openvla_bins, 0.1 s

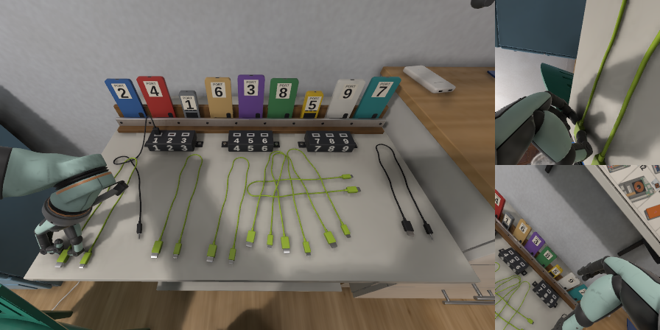R 189 -175 193, 0 64 77, 0 -77 64, 81, tips 13 -10 103, 18 89 104, 3 90 105. L -364 184 408, 1 95 30, 100 2 -9, 5, tips 14 -27 90, 16 -52 91, 5 -36 59. Base. Head 0 33. Camera 434, 0 -63 -77

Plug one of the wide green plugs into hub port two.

128 128 128 128 128 128 255 128 128 128 128 128 128 128 128 128 130 120 121 135 123 128 0 128 129 129 128 127 129 128 128 128 128 128 128 128 128
